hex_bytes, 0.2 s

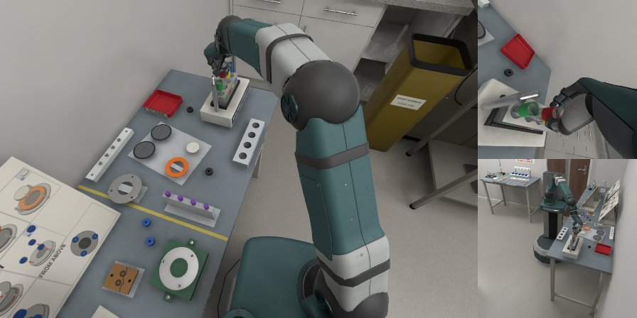R -60 491 677, 24 93 28, -73 -2 68, 20, tips 15 28 124, 24 63 126, 6 63 126. Base. Camera 1462, 0 85 53, 100 0 0

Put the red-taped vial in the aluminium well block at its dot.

8458018B4800800800F21800800800800800800800800800800800800
